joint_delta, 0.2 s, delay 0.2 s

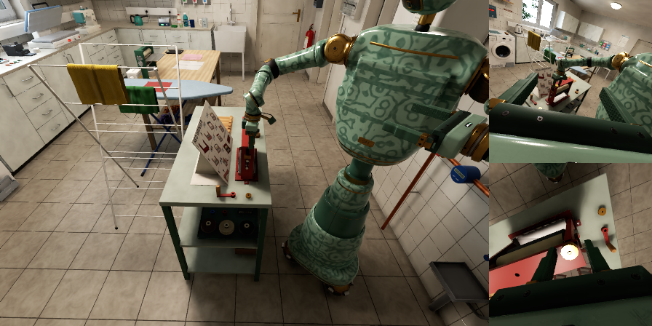R joints 16 67 -29 109 97 -104 118, 351 -406 234, 0 0 -100, 83 55 0, 50. L joints 58 40 -38 92 -66 87 -79, 439 103 592, -21 -98 -7, -97 20 9, 110. Torso joints 539. Base. Camera 1022 149 834, -58 -51 -64, -68 74 2

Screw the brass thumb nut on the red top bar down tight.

R532505510518554444512501 L499500500499500501498500 B500500500
